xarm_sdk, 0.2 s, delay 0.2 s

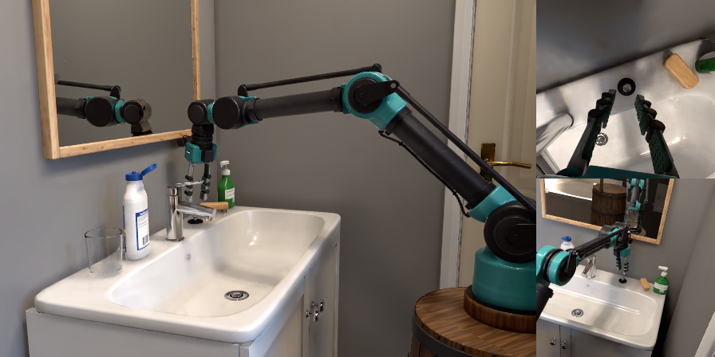R 941 449 932, 19 5 -98, 24 -97 -1, 38. Camera -488 934 1228, 88 -45 -16, -45 -89 0
arm.set_servo_cartesian([941.2, 449.0, 931.7, -179.6, -11.3, 14.1])
arm.set_gripper_position(277)

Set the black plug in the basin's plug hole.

arm.set_servo_cartesian([952.2, 449.0, 908.4, -180.1, -11.7, 14.9])
